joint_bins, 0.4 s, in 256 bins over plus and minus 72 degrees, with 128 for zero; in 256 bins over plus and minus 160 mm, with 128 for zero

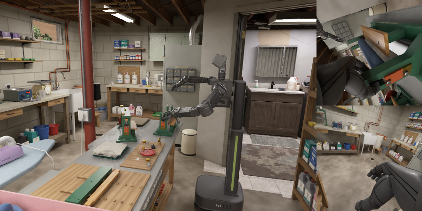R joints 114 82 -112 90 -107 47 -114, 575 -504 311, 36 30 -88, 74 -67 7, 64, tips 13 1 104, 18 77 106, 3 78 106, -10 78 102, -23 77 91. L joints 37 70 -65 117 17 -7 -27, 524 202 162, 91 -3 -41, 3 100 1, 24, tips 11 -21 104, 17 -58 105, 4 -59 106, -11 -50 101, -23 -54 92. Torso joints 770. Base. Camera 112 2060 667, 24 -95 -20, -97 -25 2

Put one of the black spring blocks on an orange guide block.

128 128 128 128 128 128 128 202 128 128 128 128 128 128 128 128 128 128 128 128 128 128 128 128 128 128 128 128 128 128 31 128 128 129 128 128 128 128 128 128 128 127 128 128 128 128 128 128 128 128
